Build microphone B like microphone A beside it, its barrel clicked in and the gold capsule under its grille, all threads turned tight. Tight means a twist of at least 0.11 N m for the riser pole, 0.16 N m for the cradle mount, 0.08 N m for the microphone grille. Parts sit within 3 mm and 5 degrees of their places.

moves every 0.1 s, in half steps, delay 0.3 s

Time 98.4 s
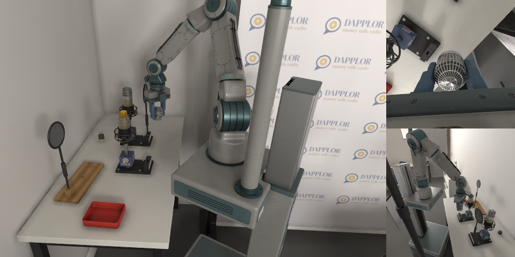C527 R464637540500600500573500568046e523518518

R425440451498458500500e483508509
R423450449500462500500e476518524
R426466453500472500500
R432482456500482500500
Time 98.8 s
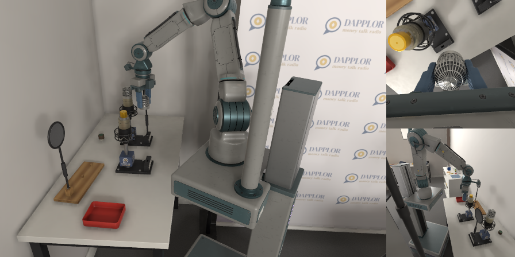C527 R449619530500600500545500589046e522515513

R448508468500490502500
R468526479
R486530490498498500500
R495524497
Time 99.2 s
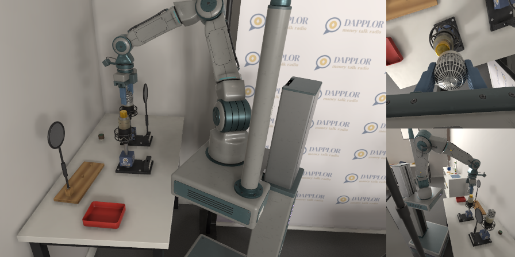C527 R433613521501600500527499596046e515519517

hold
hold
hold
R500500500
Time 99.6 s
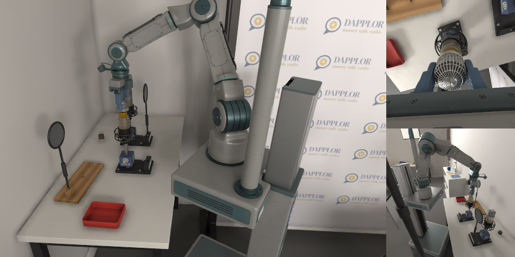C527 R430619519500600500526500597046e510522520

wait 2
R502502500
R502504500
R500508502
R500518502
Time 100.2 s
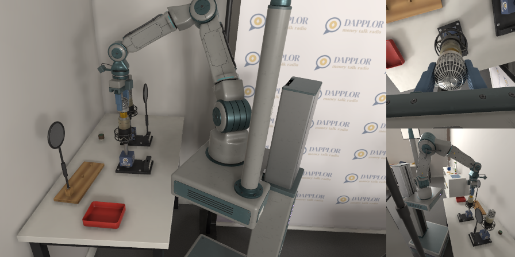C527 R430619519500600500526500597046e510522520

R500526500
R500526500
R500524500
R502520500
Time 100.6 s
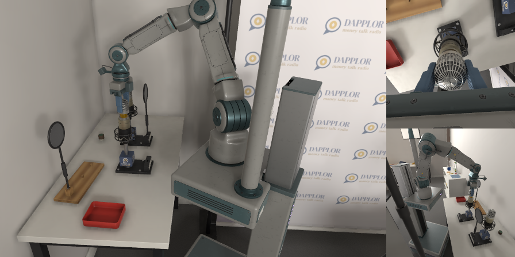C527 R431622519500600500526500597046e509523521

R500514500
R500510500
R500510500
hold
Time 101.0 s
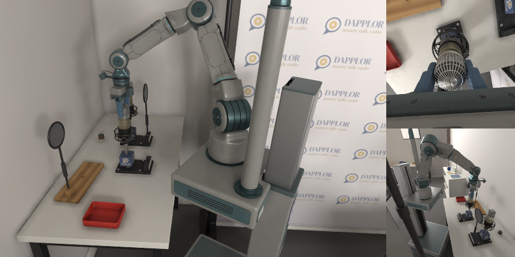C527 R431626519500600500525500597046e507525522

R500506500
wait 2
R502506500500526500500
R502506500500552500500
R500506500500580500500
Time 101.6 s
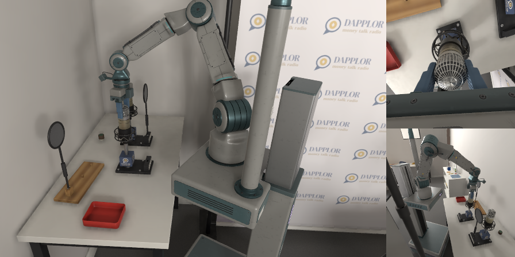C527 R431627519500600500526500597046e506525522

R500506500500598498500
R500506500500608498500
R500506500500610498500
R502506500500610498500
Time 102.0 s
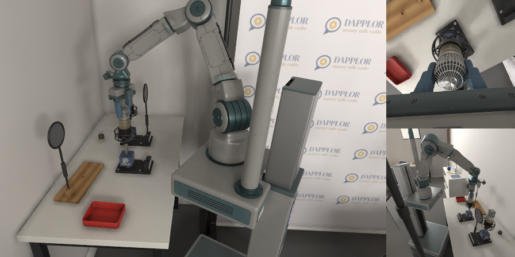C527 R431628519499600500556501583046e506523519

R502506500500610498500
R500506500500610498500
R500506500500610498500
R500506500500610498500
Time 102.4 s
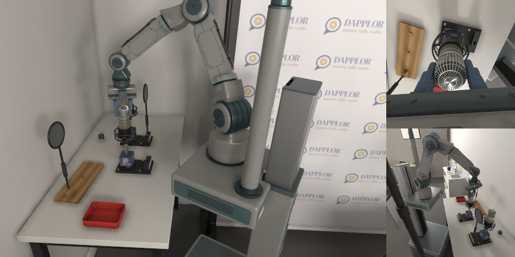C527 R431628519499600500598501519046e503520511

R502506500500610498500
R502506500500610498500
R502506500498610498500
R500506500498610498500
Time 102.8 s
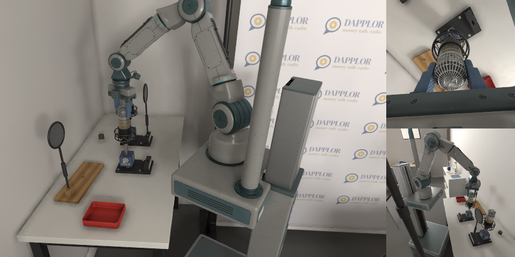C527 R431628519499600500582501443046e500518504

R500506500498610498500
R502506498498612498500
R502506498498612498500
R500506498498610498500
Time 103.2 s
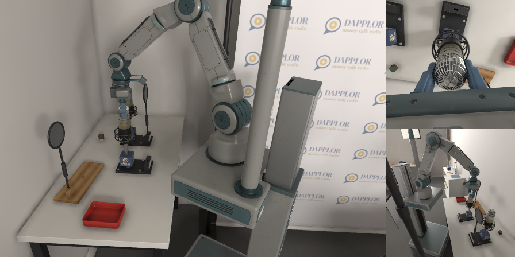C527 R431628519500600500517500401046e498516498

R500506498498610498500
R500506498498610500500
R500506498498610500500
R500506498498610500500e492502485
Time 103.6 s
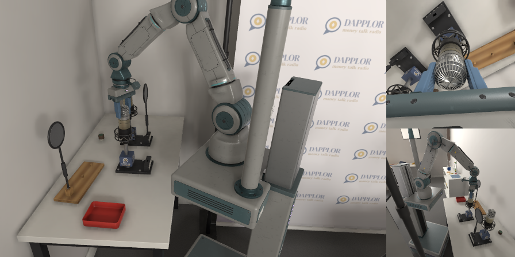C527 R431628519500600500440500420046e496516493

R500506498498610500500
R500506500498610500500
R500504498498610500500
R500504498500610500500
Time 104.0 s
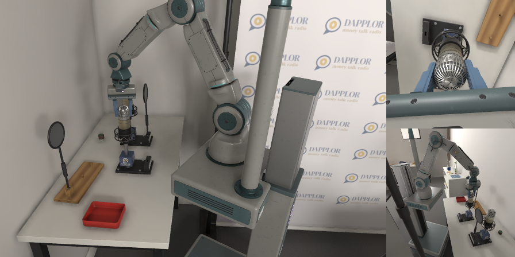C527 R431628519500600500401500487046e493516489

R500504500500610500500
R500504500500610500500
R500504500500610500500
R500504500500610500500
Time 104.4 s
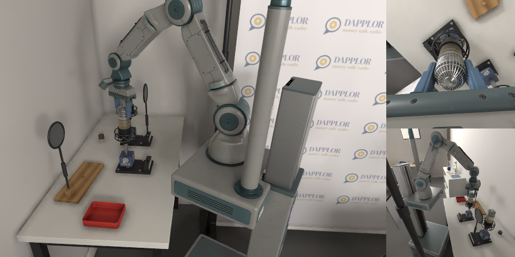C527 R431628519500600500421500562046e491516484

R500504500500606500500
R498504500500590500500
R498504500500568500500
R500504500502538500500
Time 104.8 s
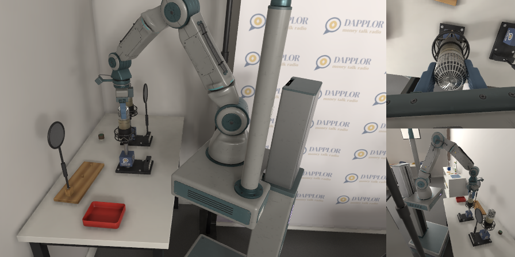C527 R431628519500600500489500599046e489517480

R500504500502516500500
hold
hold
R500504500500500500513
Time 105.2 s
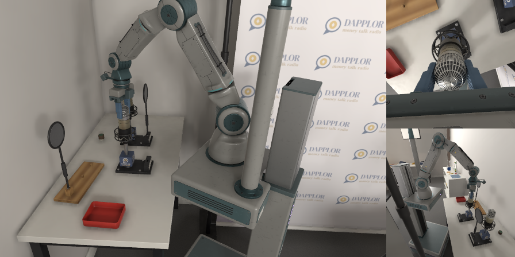C527 R431628519500600500538500593046e487517476

hold
hold
hold
R500500500500496500500
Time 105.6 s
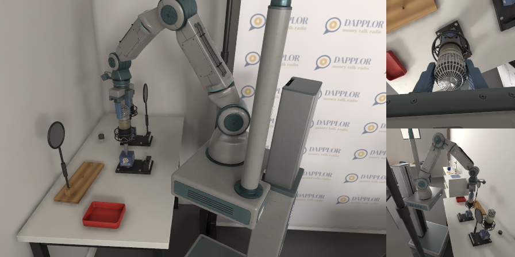C527 R431628519500600500539500592059e487517476

R500500500500476500500
R500498502502450500500
R500496502502422500500
R500496500500402500500
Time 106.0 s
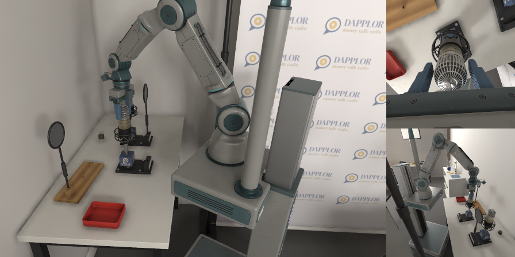C527 R431628519500600500537500593059e487518476

R500498500500394502500
R500498500500392502500
R500498500500392500500
R500500500500392500500
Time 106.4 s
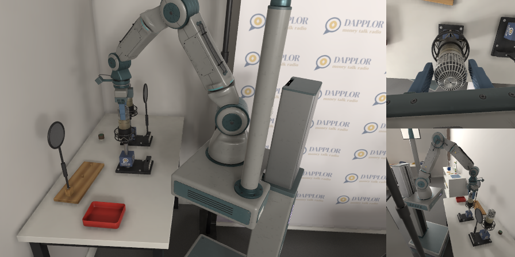C527 R431628519500600500477500597059e489517479

R500500500500392500500
R500500500500390500500
R500500500500390500500
R500500500500392500500
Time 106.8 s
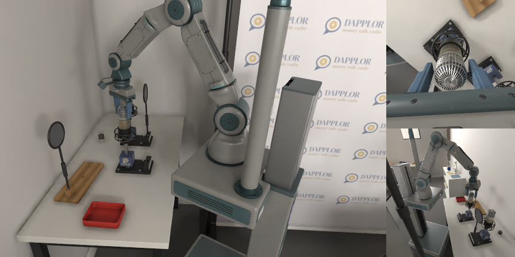C527 R431628519500600500415500552059e492516484

R500500500500392500500e513500528
R500500500500392502500
R500500502500392502500
R500500500500392500500
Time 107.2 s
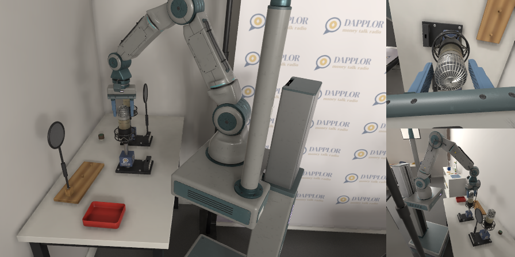C527 R431628519500600500403500475059e494516489

R500500500500392500500
R500500500500392500500
R502500500500392502500
R500500500500392502500
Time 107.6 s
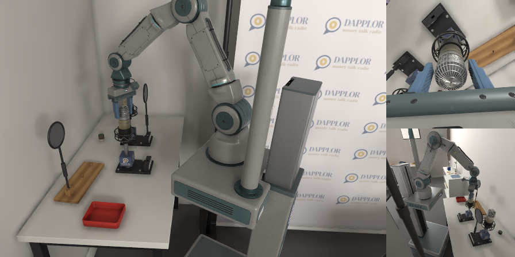C527 R431628519500600500450500413059e496516494

R500500500502390500500
R500500500502390500500
R500500500500392502500
R500500500500392502500
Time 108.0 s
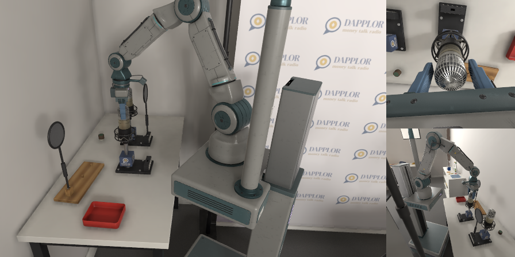C527 R431628519500600500527500404059e498517499

R500500500500392500500
R500500500500392500500
R500500500500392500500
R502500500500392502500
